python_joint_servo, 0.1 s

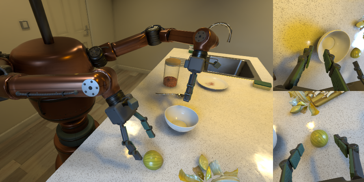R joints 109 6 -71 48 -100 63 -153, 670 323 70, 43 38 -82, 66 -76 0, 93. L joints 61 109 -58 72 -53 84 -158, 522 606 117, 22 -27 -94, 60 -72 34, 34. Torso joints 292. Camera 976 184 496, -80 29 -52, 33 94 0
right.servo_j([1.900, 0.101, -1.234, 0.844, -1.746, 1.101, -2.666])
right.gripper.move(0.093)
left.servo_j([1.073, 1.898, -1.013, 1.252, -0.925, 1.472, -2.764])
left.gripper.move(0.034)
torso.move(0.292)

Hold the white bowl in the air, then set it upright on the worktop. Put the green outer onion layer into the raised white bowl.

right.servo_j([1.889, 0.068, -1.237, 0.787, -1.748, 1.081, -2.695])
left.servo_j([1.054, 1.892, -1.027, 1.269, -0.918, 1.433, -2.766])
